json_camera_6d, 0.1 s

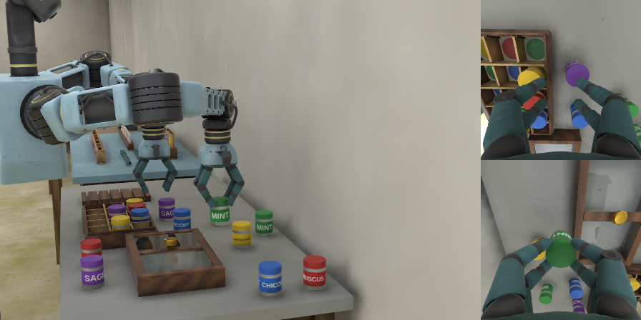R -49 90 1442, 2 98 19, -96 7 -27, 26, tips 19 -21 130, 19 22 131, -19 21 131, -19 -20 131. L -234 73 1721, 1 98 19, 96 -6 27, 43, tips 18 30 131, 19 -29 131, -19 -29 131, -19 29 131. Base. Camera 502, -1 -98 -19
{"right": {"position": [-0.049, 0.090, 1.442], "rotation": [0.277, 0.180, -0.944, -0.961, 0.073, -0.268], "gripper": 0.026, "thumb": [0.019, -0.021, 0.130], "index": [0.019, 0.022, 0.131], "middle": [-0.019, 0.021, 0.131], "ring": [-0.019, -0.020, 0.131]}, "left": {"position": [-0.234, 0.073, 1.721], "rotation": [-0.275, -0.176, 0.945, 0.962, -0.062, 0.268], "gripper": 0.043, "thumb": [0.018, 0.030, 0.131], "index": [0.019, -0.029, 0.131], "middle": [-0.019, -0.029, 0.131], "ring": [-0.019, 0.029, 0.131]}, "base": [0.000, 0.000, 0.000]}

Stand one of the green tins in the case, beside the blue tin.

{"right": {"position": [-0.109, 0.073, 1.473], "rotation": [0.278, 0.179, -0.944, -0.960, 0.066, -0.271], "gripper": 0.012, "thumb": [0.019, -0.011, 0.127], "index": [0.019, 0.004, 0.124], "middle": [-0.019, 0.004, 0.124], "ring": [-0.019, -0.003, 0.123]}, "left": {"position": [-0.209, 0.086, 1.746], "rotation": [-0.275, -0.180, 0.944, 0.961, -0.070, 0.266], "gripper": 0.043, "thumb": [0.019, 0.030, 0.131], "index": [0.019, -0.030, 0.131], "middle": [-0.019, -0.029, 0.131], "ring": [-0.019, 0.030, 0.130]}, "base": [0.000, 0.000, 0.000]}
